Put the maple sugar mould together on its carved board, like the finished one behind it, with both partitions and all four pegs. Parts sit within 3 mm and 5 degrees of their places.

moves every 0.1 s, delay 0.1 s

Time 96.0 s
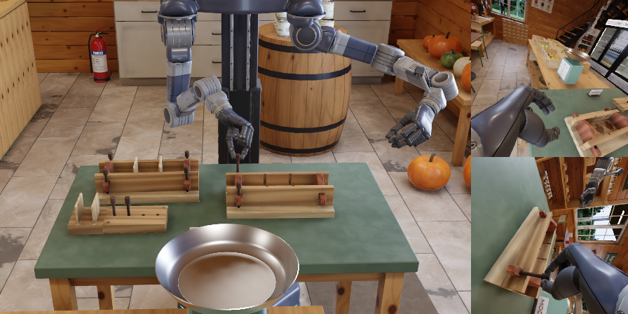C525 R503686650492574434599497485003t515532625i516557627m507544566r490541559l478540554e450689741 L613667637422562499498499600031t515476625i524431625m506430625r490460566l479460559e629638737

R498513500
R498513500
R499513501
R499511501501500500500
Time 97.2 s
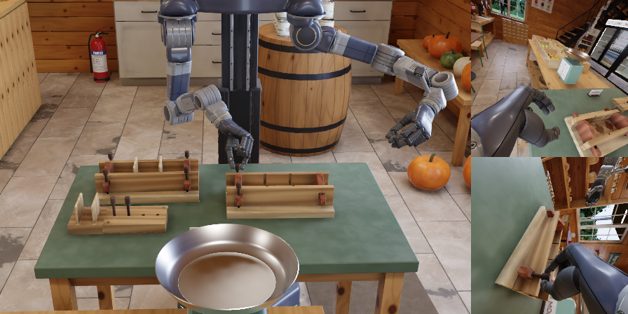C525 R503695649491576435599498485005t515531625i516559627m507544566r490541559l478540554e450688745 L613667637422562499498499600031t515476625i524431625m506430625r490460566l479460559e629638737

R499498502t500496500i499504500
R499491504t500492500i499511499m500500502r500500502l500500502
R499483506t500495500m500501504r500499504
R498478506t500499500i500506499r500500504
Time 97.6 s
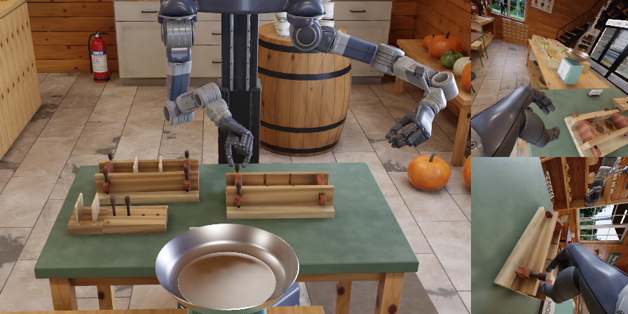C525 R503692650491576435599498485015t515525625i515566626m507544568r490541561l478540555e450688745 L613667637422562499498499600031t515476625i524431625m506430625r490460566l479460559e629638737

R495477504500502500500i500501500m500501503r500500504l500500502
R483481495499507501500r500500502
R469488486498512502500i500499500m499500502r500500502l500500502
R460493480498515502500
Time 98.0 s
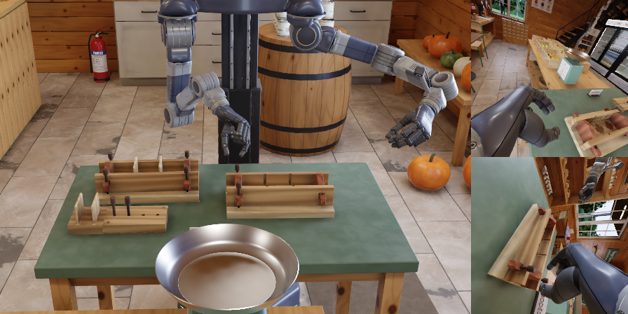C525 R498683649486575435597499478017t515525625i515569626m507545571r490540565l478540557e450689740 L613667637421562499498499600031t515476625i524431625m506430625r490460566l479460559e629638737

R456496478498516502500m500500502
R455499476498517502500
R455500475498517502500m500499501l501499501
R455500475498517502500m500499501
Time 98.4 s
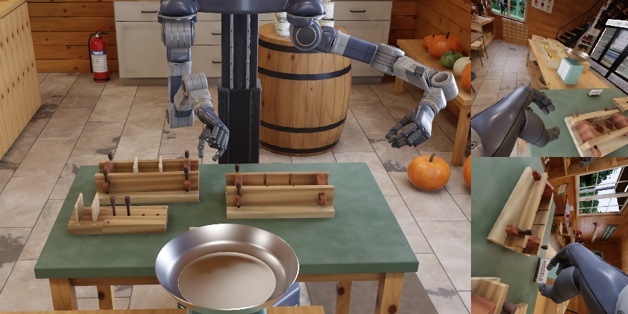C525 R478682639468573439589501455016t515525625i515569626m506544573r490540566l478540558e452689738 L613667637422562499498499600031t515476625i524431625m506430625r490460566l479460559e629638737

R455501476498517502500
R455502475498517503500
R455503475498517503500
R455503475498516502500l500500501
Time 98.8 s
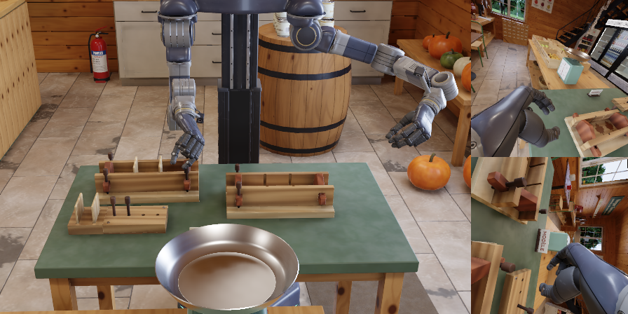C525 R456683627449569449572502431016t515525625i515569626m506543574r490540566l479539559e453689731 L613667637422562499498499600031t515476625i524431625m506430625r490460566l479460559e629638737

R455504475498516502500
R455505475498516503500
R455506476498516503500
R457507476498516502500
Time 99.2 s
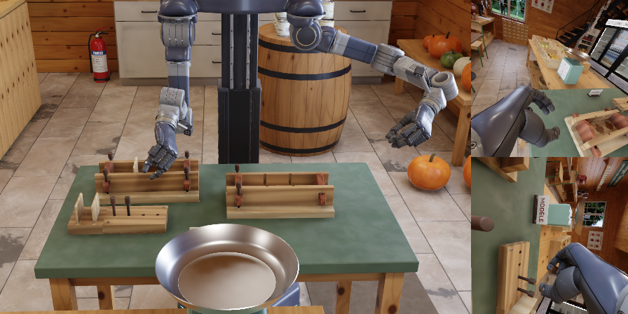C525 R436685616436566462553503415016t515525625i515569626m506543574r490540566l478539560e452688722 L613667637422562499498499600031t515476625i524431625m506430625r490460566l479460559e629638737

R459509477498515502500
R467512482498510502500
R475515488498506501500
R484517493499503500500
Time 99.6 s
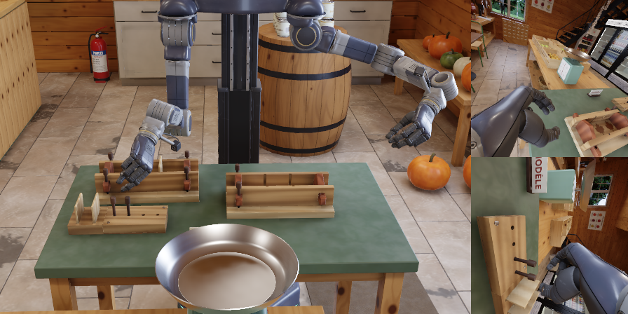C525 R422690608429564471539502408016t515525625i515569626m506543574r490540566l478539560e451687716 L613667637422562499498499600031t515476625i524431625m506430625r490460566l479460559e629638737

R490519497
R493518499
R494516499
R496509500
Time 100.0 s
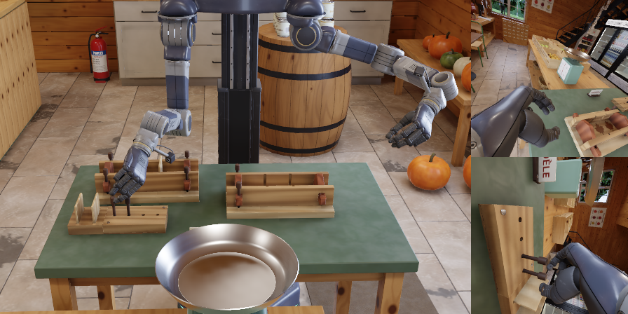C525 R418698606428564472537502407016t515525625i515569626m506543574r490540566l478539560e451687716 L613667637422562499498499600031t515476625i524431625m506430625r490460566l479460559e629638737

hold
R499500501
hold
Rt500505500i500495500
R499499501t500506500i500494500
Rt500506500i500494500
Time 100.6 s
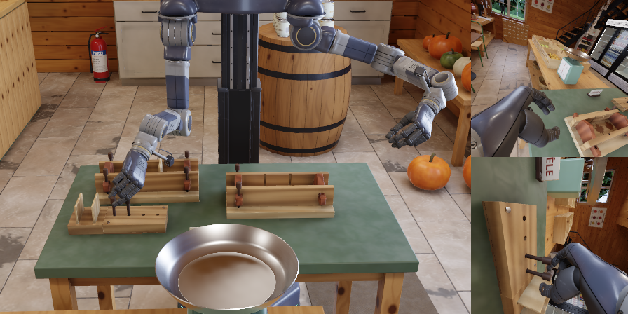C525 R417699606428564472538502407012t515528625i515566626m506543574r490540566l478539560e451687716 L613667637422562499498499600031t515476625i524431625m506430625r490460566l479460559e629638737

Rt500506500i500494500
Rt500505500i501494500
Rt500505500i501494500
Rt500504499i500496499
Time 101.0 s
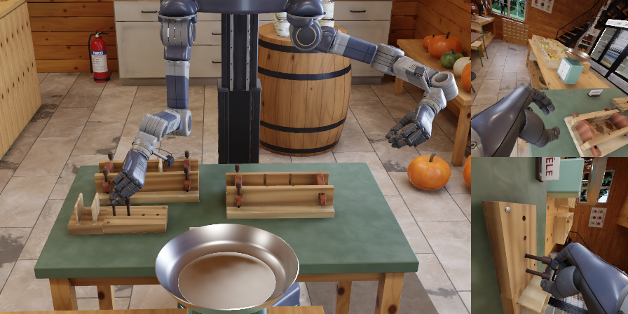C525 R417699606429564472538502407004t515533625i516560626m506543574r490540566l478539560e451687716 L613667637422562499498499600031t515476625i524431625m506430625r490460566l479460559e629638737

Rt501507497i501493497m500500497r500500497l501500498
R499498501
R499490501t500509498i501491498m500500497r500500497l501500497
R499480501m500500497r500500497
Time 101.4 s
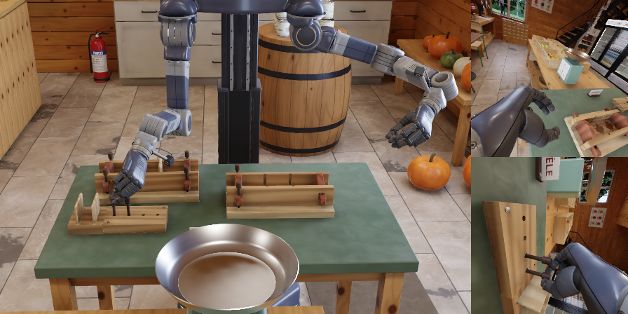C525 R417699606429564472538502407003t515534624i516559626m506544572r490540564l479540558e451687716 L613667637422562499498499600031t515476625i524431625m506430625r490460566l479460559e629638737

R500471501500499500500m500500497r500500497l500500498
R501465501500497500500
R507458502500494500500t501508498m500500497r500501498l500501498
R514454504500492500500
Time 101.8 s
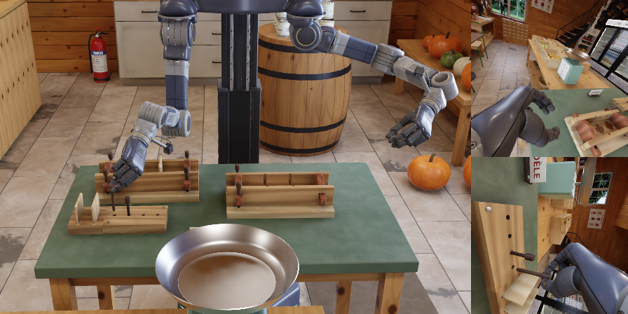C525 R417687606429564471540502408002t515534625i515559626m507544568r490540561l479540556e450686712 L613667637422562499498499600031t515476625i524431625m506430625r490460566l479460559e629638737

R523455505500491499500
R531459505500490499500
R537465506500490500500
R541471506500491500500
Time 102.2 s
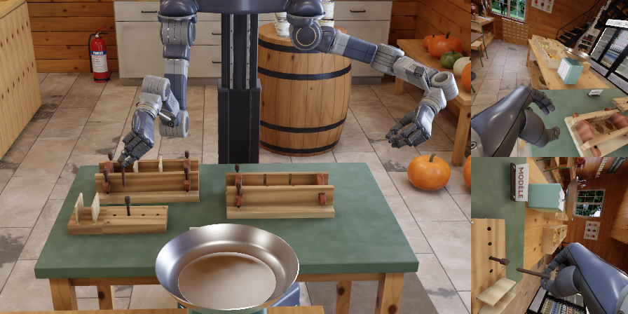C525 R428668607434564461552501415002t515534625i515559626m507544566r490541560l479541554e450684705 L613667637422562499498499600031t515476625i524431625m506430625r490460566l479460559e629638737

R546476506500491499500
R547480507500491499500
R548484507500492500500
R549488507500492500500
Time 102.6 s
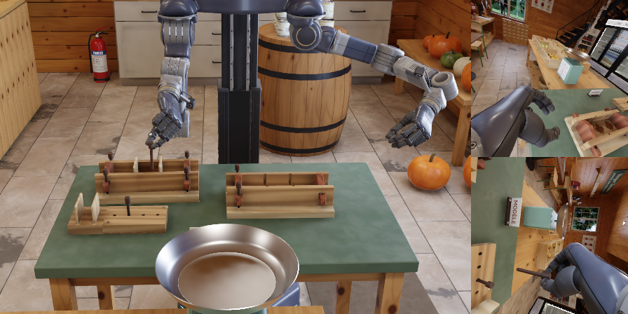C525 R448657609440564452563501423002t515534625i515559626m507544566r490541560l479541554e452681699 L613667637421562499498499600031t515476625i524431625m506430625r490460566l479460559e629638737

R550490507500492500500
R551492507500493499500
R551494507500493499500
R551496507500492499500
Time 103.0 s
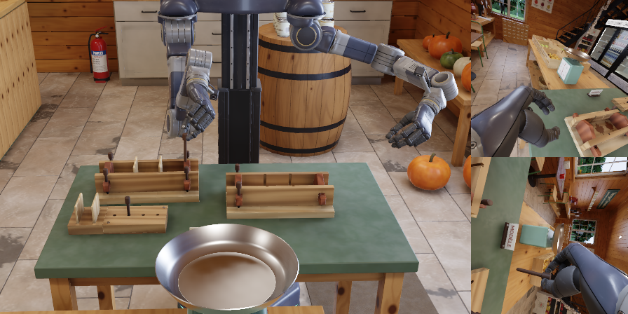C525 R471653612446564446572501430002t515534625i515559626m507544566r490541560l479541554e458679695 L613667637422562499498499600031t515476625i524431625m506430625r490460566l479460559e629638737

R550499507500492500500
R550500507500493500500
R551501507500493500500
R551503507499492499500
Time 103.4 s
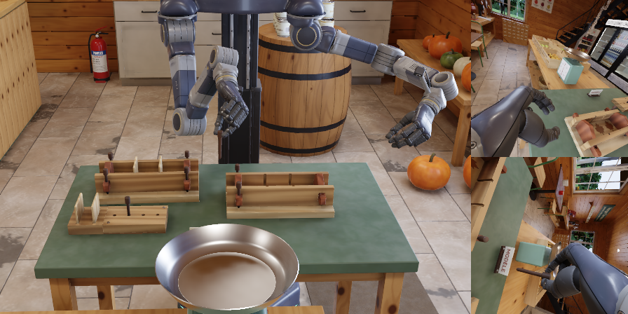C525 R494652614453565440579501439002t515534625i515559626m507544566r490541560l479541554e464677693 L613667637422562499498499600031t515476625i524431625m506430625r490460566l479460559e629638737

R551505508499492499500
R550506507500492499500e519495500
R549508507500492500500
R549509507500492500500
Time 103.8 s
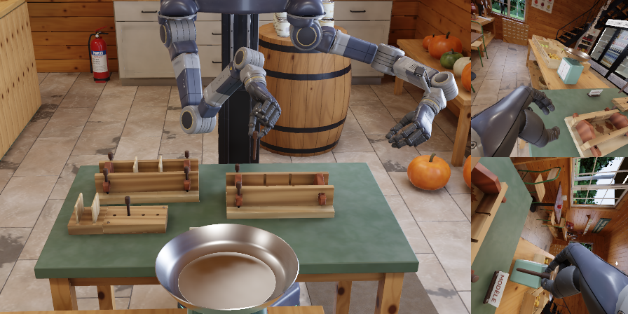C525 R520655617461565434586501450002t515534625i515559626m507544566r490541560l479541554e473674692 L613667637422562499498499600031t515476625i524431625m506430625r490460566l479460559e629638738

R549511507500492499500
R549514507499491499500
R548517507499490499500
R546520507500489499500
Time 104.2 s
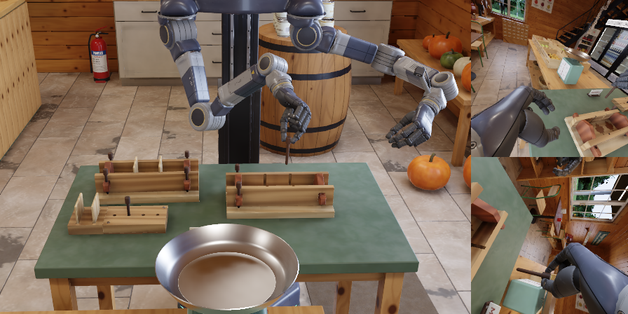C525 R543660619470564430592501461002t515534625i515559626m507544566r490541560l479541554e479671692 L613667637422562499498499600031t515476625i524431625m506430625r490460566l479460559e629638738

R542524506500488499500
R536529505500487500500
R523531504500488500500
R511529503499490499500
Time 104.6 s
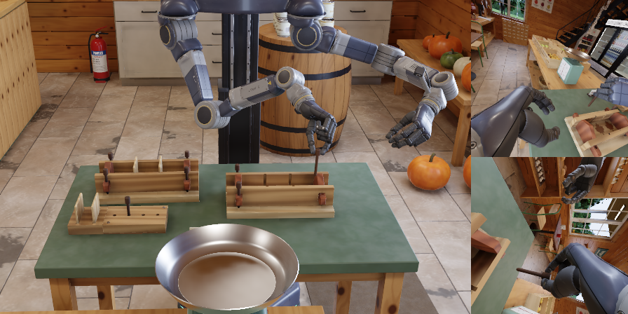C525 R559670621481564426597501475002t515534625i515559626m507544566r490541560l479541554e482671692 L613667637422562499498499600031t515476625i524431625m506430625r490460566l479460559e629638738

R503524502499494499500
R500519501
R498510501
R498503501
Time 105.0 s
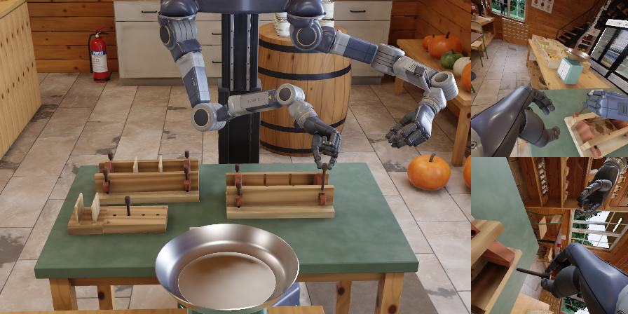C525 R563682621488564424599500485002t515534625i515559626m507544566r490541560l479541554e478674695 L613667637422562499498499600031t515476625i524431625m506430625r490460566l479460559e629638738

hold
hold
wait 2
R498500505500500498500
R498501508500500497500
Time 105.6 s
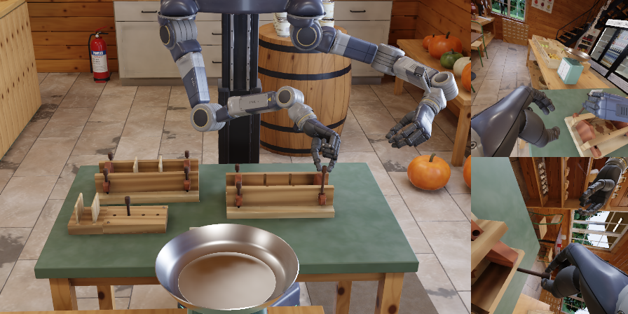C525 R563682621488564424599500485002t515534625i515559626m507544566r490541560l479541554e478674695 L613667637422562499498499600031t515476625i524431625m506430625r490460566l479460559e629638738

R498501506
R499501502500500499500
R500501501
R499502501
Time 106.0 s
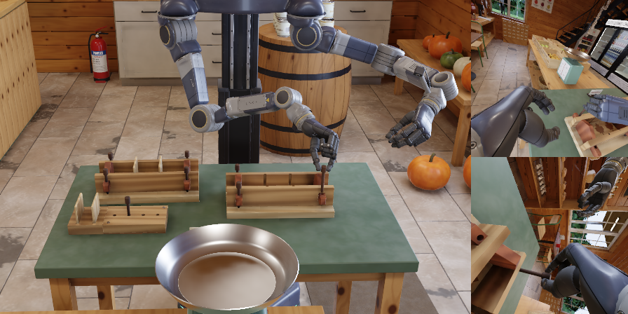C525 R563683623490565424599497485002t515534625i515559626m507544566r490541560l479541554e477676697 L613667637422562499498499600031t515476625i524431625m506430625r490460566l479460559e629638738

R499503501
R498505501
R499506501t502508498r500501499l500500499
R499505501
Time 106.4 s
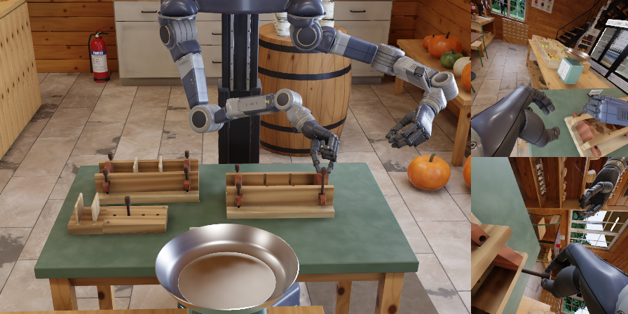C525 R563685623490565424599497485002t515534625i515559626m507544566r490541560l479541554e477676697 L613667637422562499498499600031t515476625i524431625m506430625r490460566l479460559e629638737

hold
hold
R499500501
hold
hold
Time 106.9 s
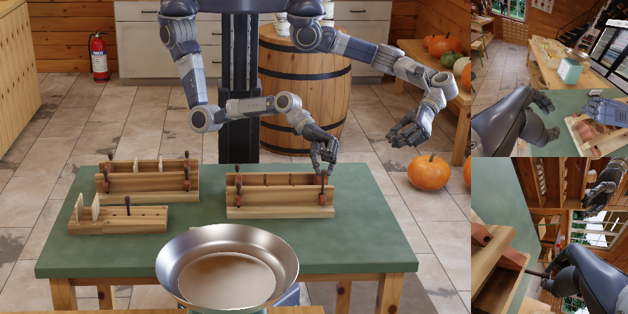C525 R563686623490565424599497485002t516534625i515559626m507544566r490542559l478541553e476676698 L613667637422562499498499600031t515476625i524431625m506430625r490460566l479460559e629638738

R499505501
R499511501
R499514501
R499513501500500501500
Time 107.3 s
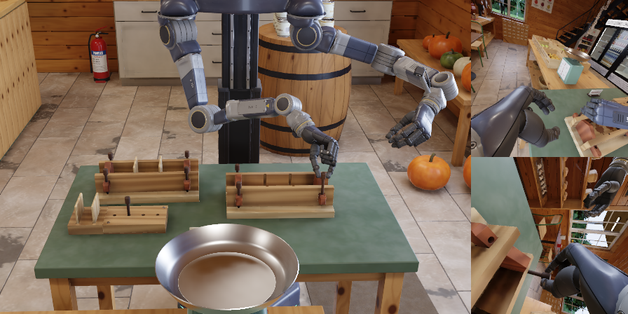C525 R563689623490565424599497485002t516534625i515559626m507544566r490542559l478541553e476677698 L613667637422562499498499600031t515476625i524431625m506430625r490460566l479460559e629638738

R499512501
R499510501
R499506502
hold
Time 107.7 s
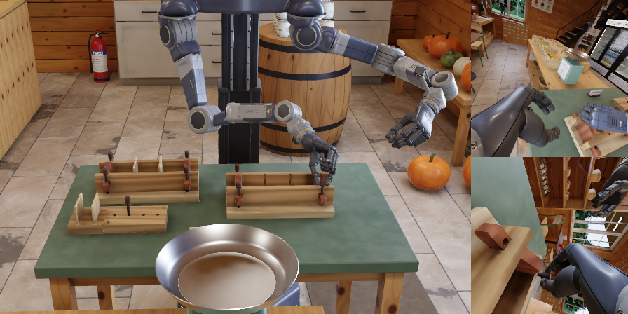C525 R563695623489565424599498484002t516534625i515559626m507544566r490542559l478541553e475678699 L613667637422562499498499600031t515476625i524431625m506430625r490460566l479460559e629638738

hold
hold
Rt500506498i501493498
R499499500t500502499i500498499
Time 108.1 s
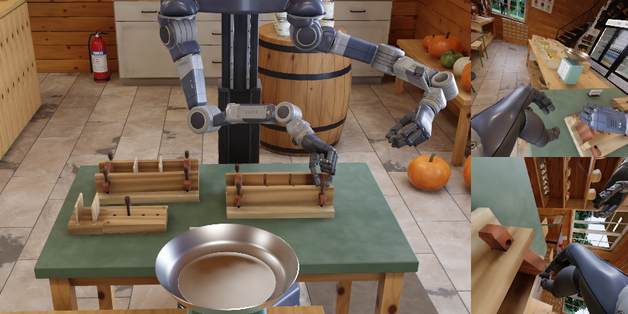C525 R563695623489565424599498485002t516534625i515559626m507544566r490542559l478541553e475678700 L613667637422562499498499600031t515476625i524431625m506430625r490460566l479460559e629638737

Rt500499500i500501500
R498498501t501498500i500502500
Rt501497500i500503500
R499497502t500496500i499504500
